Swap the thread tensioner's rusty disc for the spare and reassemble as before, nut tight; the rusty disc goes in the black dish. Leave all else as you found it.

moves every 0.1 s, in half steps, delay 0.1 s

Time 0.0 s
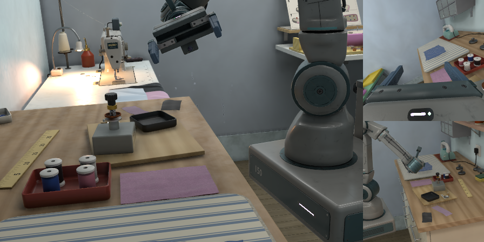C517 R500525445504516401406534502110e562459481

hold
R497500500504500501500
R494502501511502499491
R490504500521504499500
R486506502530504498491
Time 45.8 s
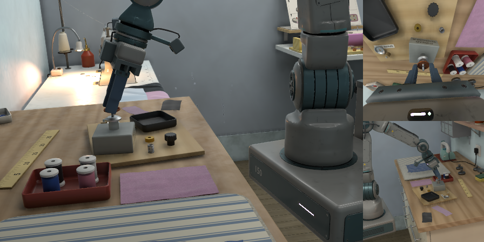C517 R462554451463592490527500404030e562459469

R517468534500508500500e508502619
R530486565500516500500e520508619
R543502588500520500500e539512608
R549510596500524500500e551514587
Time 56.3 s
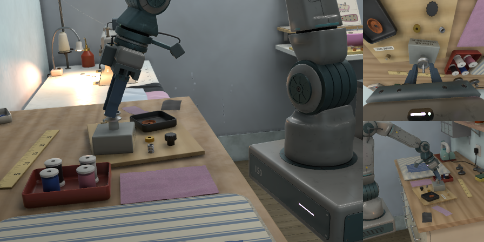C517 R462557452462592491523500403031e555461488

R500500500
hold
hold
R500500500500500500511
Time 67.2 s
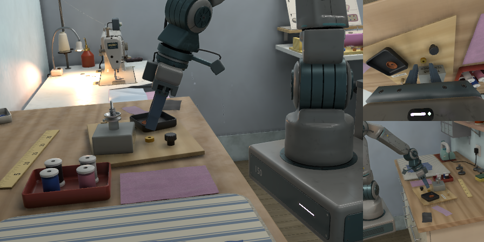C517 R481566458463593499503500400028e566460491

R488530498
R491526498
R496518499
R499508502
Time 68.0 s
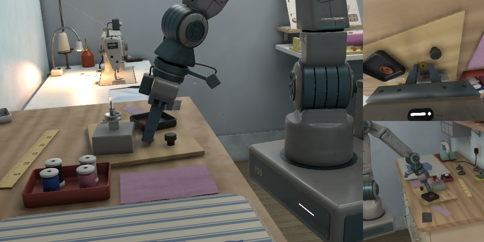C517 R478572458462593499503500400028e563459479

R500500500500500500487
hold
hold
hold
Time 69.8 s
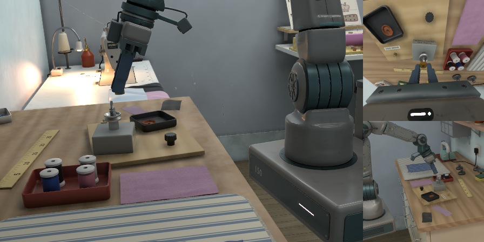C517 R465546452464593492522500402018e562460494

R484498495
R494500498
hold
hold
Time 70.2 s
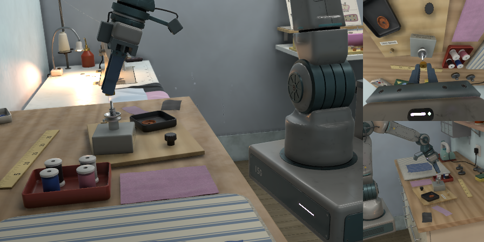C517 R462546451464593491523500403018e560460488

hold
R502506501
R502510501
R500514500
R500514500
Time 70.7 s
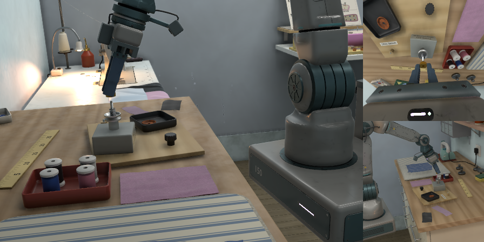C517 R462547452464593491523500403018e560460488

R500512500
R500510500
R500506500
hold
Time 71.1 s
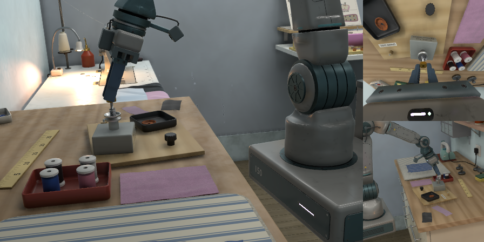C517 R462549452464593491523500403018e559460487

hold
R499506502
R500512500
R500514500
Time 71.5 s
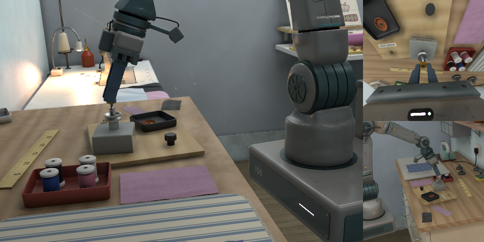C517 R462550452464593491523500403018e558460487

R500514500
hold
hold
hold
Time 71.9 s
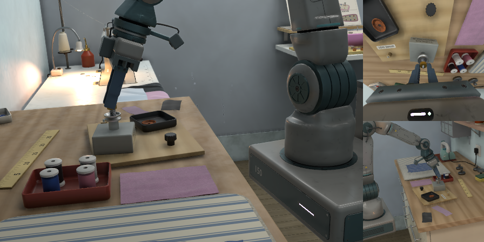C517 R462553452464593491523500403018e557460487

R500500500500500500511
hold
hold
hold
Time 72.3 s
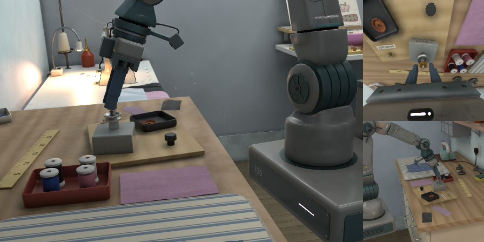C517 R462553452464593491523500403029e557460487

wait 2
R509494502501496498500
R519490505504492495500
R539486508506484489500e518500525
R555484505508476486503e514506557
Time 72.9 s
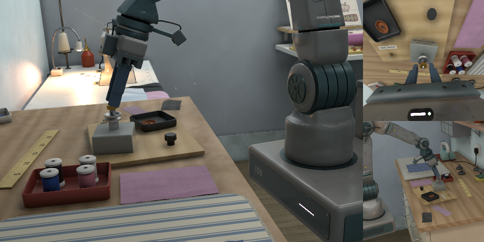C517 R465551452466594491527501404029e559460487

R567488505510470485500e512510571
R574496497511468483500e508510560
R572506496511468483500e502510545
R565516496509470482500
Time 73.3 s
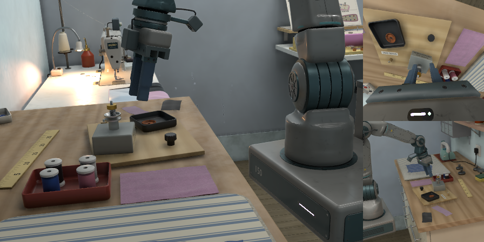C517 R479550452478597492546503411032e562461499

R554528497511470480500
R544540496512468482503
R530552498511470483500
R522556502510472485500
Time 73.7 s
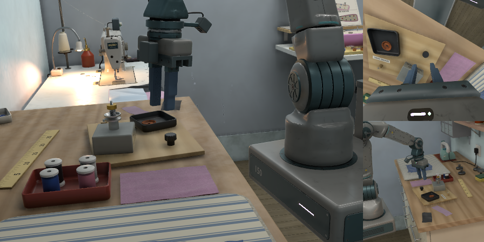C517 R489556451492600496565503424035e559462502

R512546502507478488500
R507532501505486491500
Re489500488
R500504500501498498500
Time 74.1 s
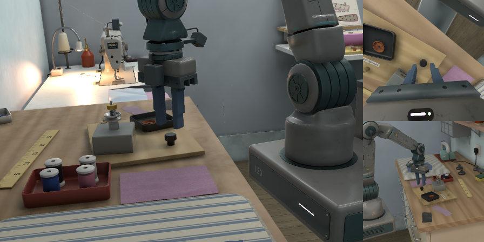C517 R491565451500600500575500433035e553462497

R500500500
hold
hold
R500506500499494502500
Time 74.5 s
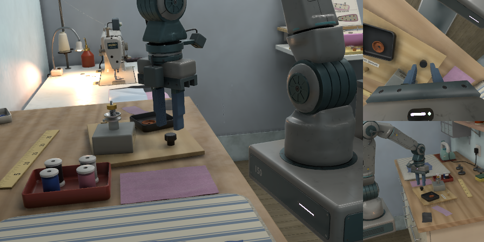C517 R491565452500600500575500434035e553462496

R498512499500486500500
R499522502500474500500
R498528499500466500500
R500524500500470500500
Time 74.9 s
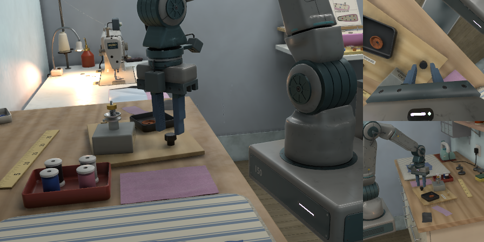C517 R491568452500600500583500444035e551463497

R500516500500478500500
R500508500
R500506500500496500500
R500502500
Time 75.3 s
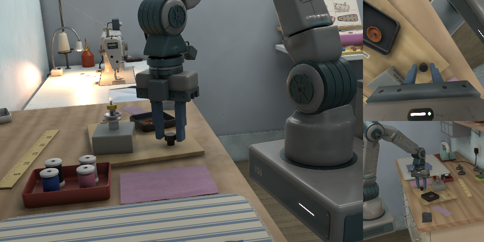C517 R491571451500600500589500455035e546465500

hold
R500500503500500500483
R500500500
hold
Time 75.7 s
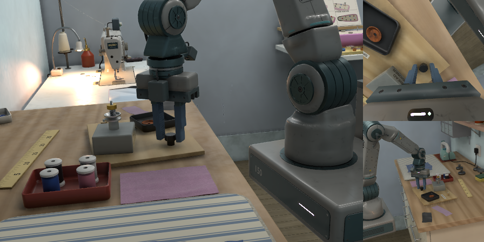C517 R491571452500600500590500455022e546465501

hold
hold
R500500500500500500495
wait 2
R499488502500496500500
R499474502500490500500
R500452500500478500500
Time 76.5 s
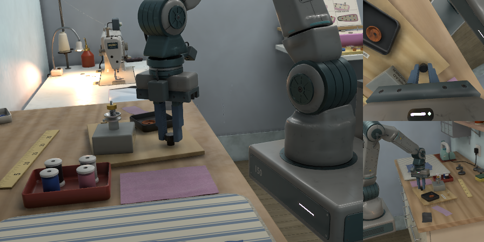C517 R491571451500600500590500456022e546465501

R501434498500468500500
R500420500500464500500
R499416502498462499500
R489422501498460499500
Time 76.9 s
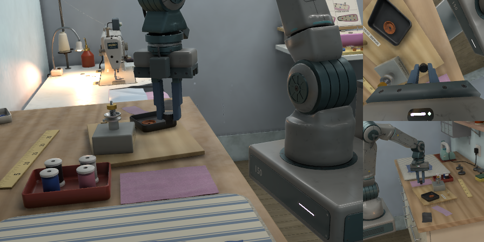C517 R491558451499600500597501474022e551465506

R479432501500458500500
R464448500501460498500
R451460497501460498500
R433478498500460500500
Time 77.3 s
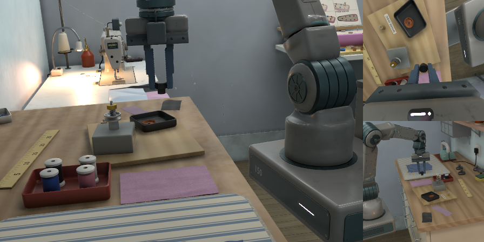C517 R487544452500600500600500502022e548469513

R423490500500460500500
R420498500500462500500
R423500500499464502500
R440500498500474503500
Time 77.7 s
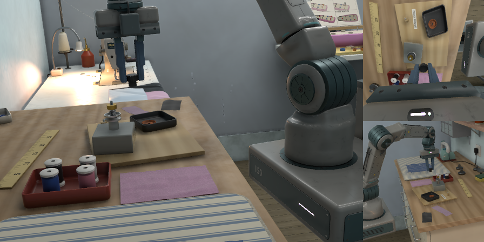C517 R473541452501600500595499530022e534474514

R462500500502476501500
R483498499502452501500e466528517
R494500501500420500500
R499500502498402499500
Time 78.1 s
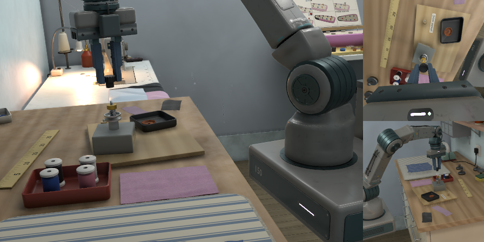C517 R464541452500600500586500552022e525479515

R501500498498396499500
R500500497500396500500
R500500500500396500500e460550524
R500500500500398500500
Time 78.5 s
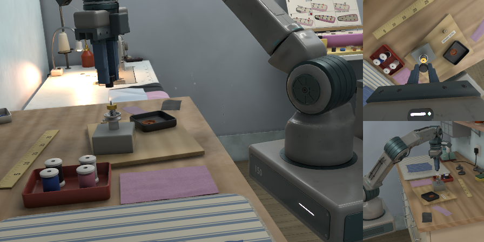C517 R464541452500600500532500595022e518488522

R500500500500398500500
R500500500500396500500
R501500498501402498500e465548508
R500500500501436498500
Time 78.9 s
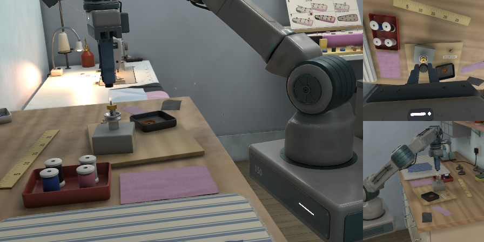C517 R464541452500600500461500592022e510498525

hold
hold
hold
hold
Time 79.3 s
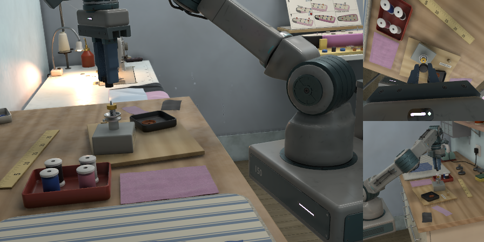C517 R464541452500600500437500578022e507502526

R500506500
R502514501
R502526501
R502532501
R502528501
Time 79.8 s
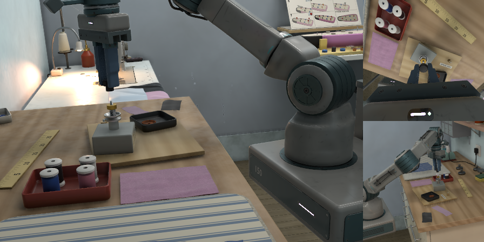C517 R464544452500600500437500578022e507503527

R500520500
R500514500
R500512500
R500508500
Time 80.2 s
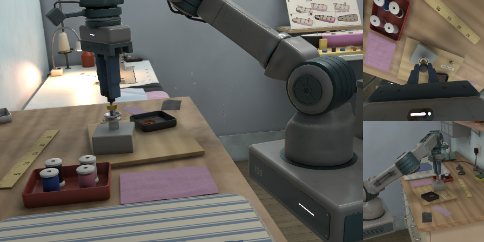C517 R464548452500600500437500578022e507505528

R500504500499506502504
R500502500500544500500e511484499
R500502500500586500500
R502502501500612500500
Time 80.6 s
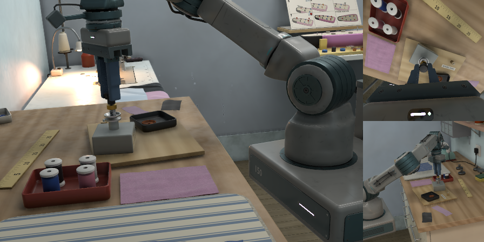C517 R464549452500600500446500584022e507504528

R502502501500618500500e537446486
R502502501500618500500
R502502501500618500500
R502502501502620501500e541446471
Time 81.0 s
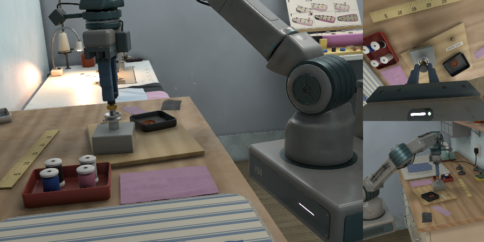C517 R464549452500600499521500598022e514493525

R502502501502620501500
R502502501502618501500
R502504501502618501500
R502504501502618501500e541452456
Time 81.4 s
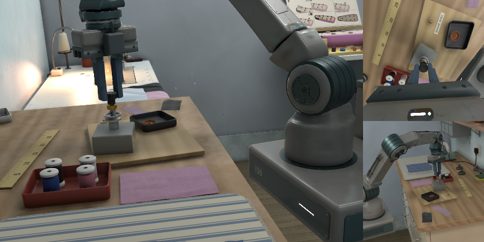C517 R464549452500600499586500551022e522483518

R502502501502618501500
R502502501500618500500
R502502501502618501500
R502502501502618501500e533468449
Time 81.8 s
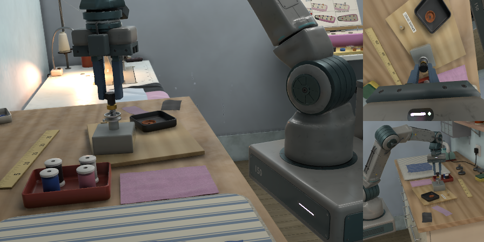C517 R464549452500600499596500472022e530473508

R502502501502618501500
R502502501502618501500
R502502501503618500500
R502502501503618500500e518486461
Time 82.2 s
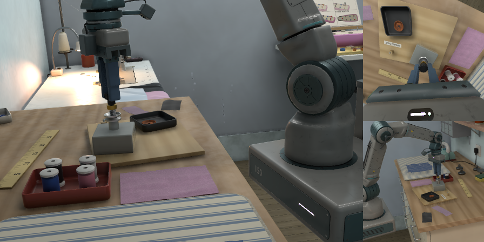C517 R464549452500600499545499411022e536468498

R500502503502618501500
R500502503502618501500
R500502503503618500500
R502502504503618500500e509494479
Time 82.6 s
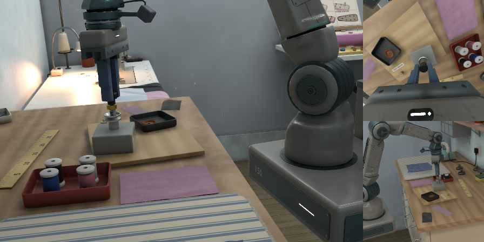C517 R464549452500600499465499406022e539465490

R502502504503618500500
R502502504503618500500
R502502504503618500500
R502502504501616498500
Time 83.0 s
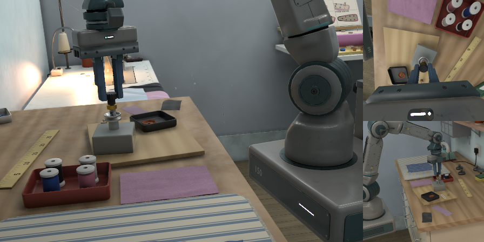C517 R464549452499600499408499462022e541464486

R502502504501616498500
R503502502501618498500e502498491
R503502502501610498500
R503502502501572498500
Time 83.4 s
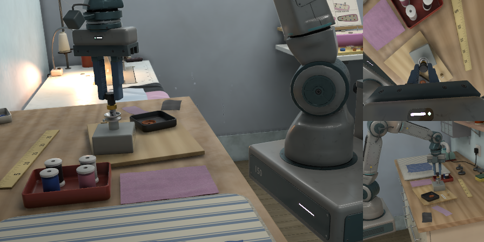C517 R464549452499600499409500541022e542463482

R503502502501530498500
hold
hold
R502502504501454498511
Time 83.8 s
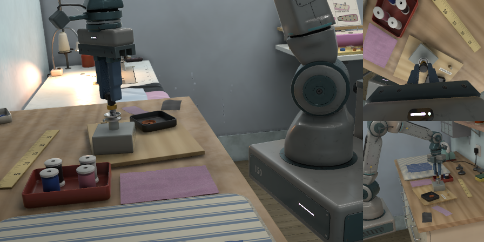C517 R464549452499600499427500568022e543463482

R502502504501408498500
R502502504501384498500
R501500498501382498500e493504518
R500500497500382500500
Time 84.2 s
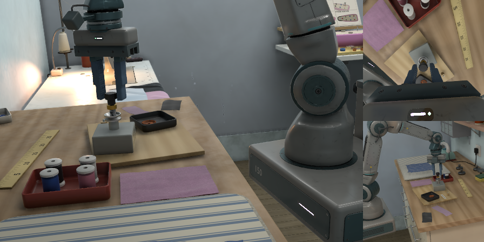C517 R464550453500600500403500525033e542463483

R500500500498384499500
R500500500498384499500
R500500500500384500500e490506523
R500500500500384500500
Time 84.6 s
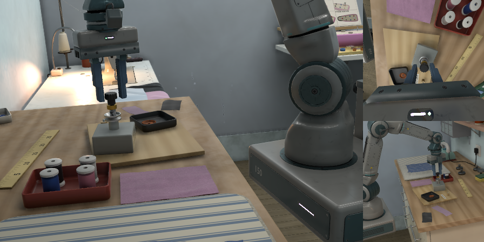C517 R464550452500600500415500447033e541464486

R500500500501384498500
R500500500501382498500e485508529
R500500500500382500500
R499500502498384499500
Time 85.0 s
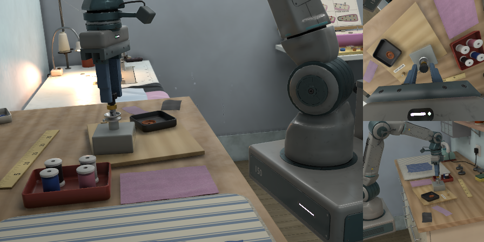C517 R464550452500600500481500402033e539465491

R501500498498384499500e479516539
R500500497500384500500
R500500500500384500500e474524548
R500498500500384500500
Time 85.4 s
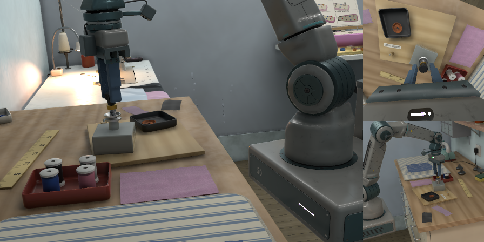C517 R464550452500600500558500419033e535468499

R499500502501384498500
R500500500500384500500e464538551
R500500497500384500500
R500500500500384500500
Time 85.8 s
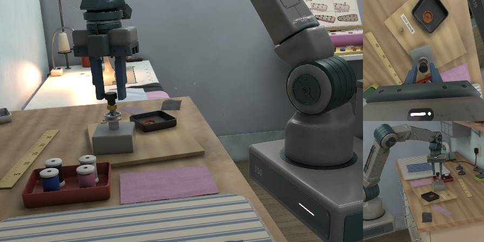C517 R464549452500600500599500486033e529474509

R500500500501384498500e457548545
R501500498501384498500
R498500499500384500500
R500500500500384500500
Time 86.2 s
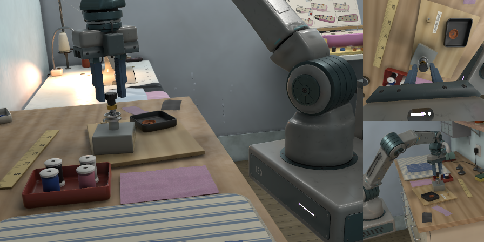C517 R464549452500600500578500562033e521484519

R500500500501384498500e458558530
R498500499501384498500
R498500499500384500500
R501500498500384500500
